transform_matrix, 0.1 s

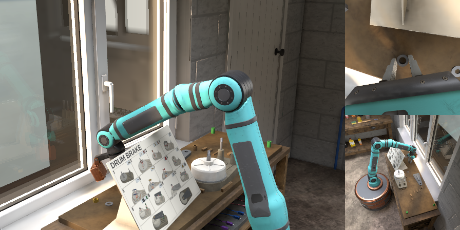R 677 42 744, -28 -16 -95, -51 86 0, 32. Base. Camera -388 1252 1564, 55 -78 -31, -82 -58 1
matrix: -0.815 -0.508 -0.279 0.677 -0.480 0.862 -0.165 0.042 0.324 0.000 -0.946 0.744; gripper: 0.032
base: 0.000 0.000 0.000

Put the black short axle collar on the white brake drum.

matrix: -0.815 -0.508 -0.280 0.677 -0.480 0.862 -0.165 0.042 0.325 0.000 -0.946 0.744; gripper: 0.000
